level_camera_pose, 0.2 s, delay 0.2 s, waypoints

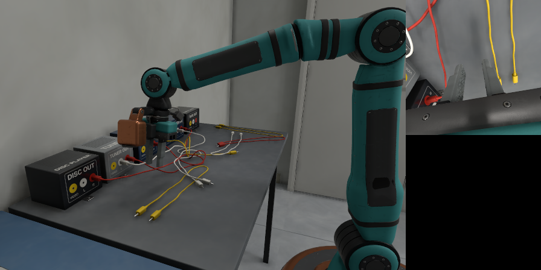R -139 309 738, -9 99 -13, 88 2 -47, 28. Camera 1198, 0 29 96, 100 -1 0
R465577434491599487588502453028

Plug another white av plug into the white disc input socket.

R488577440504599491590501543028
